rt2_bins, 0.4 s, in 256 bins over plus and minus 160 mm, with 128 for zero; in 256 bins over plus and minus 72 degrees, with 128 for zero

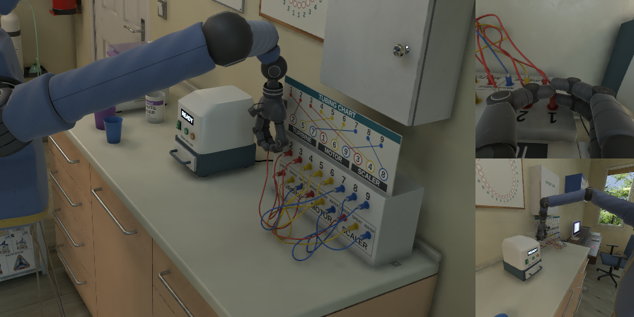R 841 -80 1064, 5 1 -100, -19 98 0, 0, tips 0 -13 159, 15 2 160, -15 12 161. Base. Camera 79 -1747 1909, 33 84 -44, 94 -34 5

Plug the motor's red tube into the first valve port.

0 132 129 128 128 127 128 255 128 128 128 128 128 128 128 128 128 128 128 128
